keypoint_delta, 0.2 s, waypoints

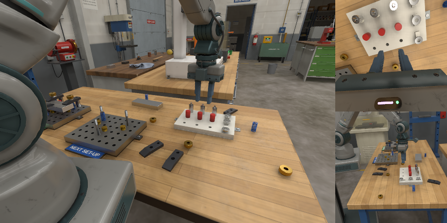R 122 215 539, 0 100 0, 83 0 -56, 33. Base. Camera 342, -1 44 90, 100 3 0

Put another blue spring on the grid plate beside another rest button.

R567510492499500499499500500 B500500500
